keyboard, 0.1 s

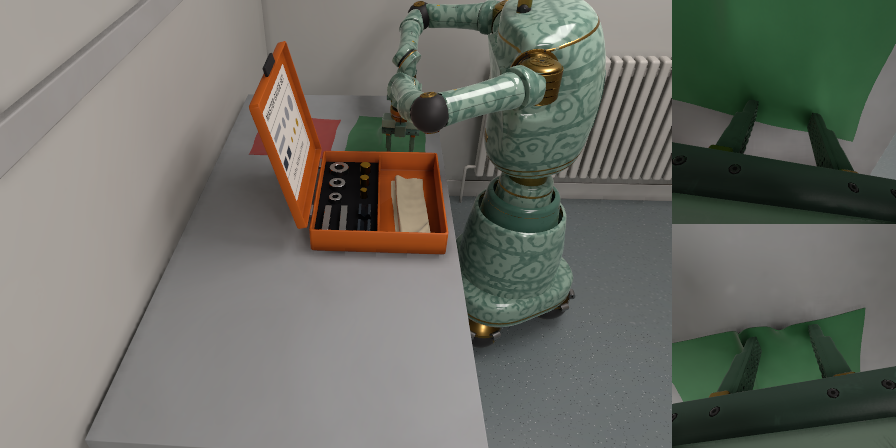R 207 848 1632, -1 100 0, 99 1 -17, 54. L 176 848 1409, 0 100 0, 98 0 -17, 56. Base. Camera 861, -2 62 78, 100 2 0

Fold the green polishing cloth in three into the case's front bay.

R> f1 L> a1 f1 x3
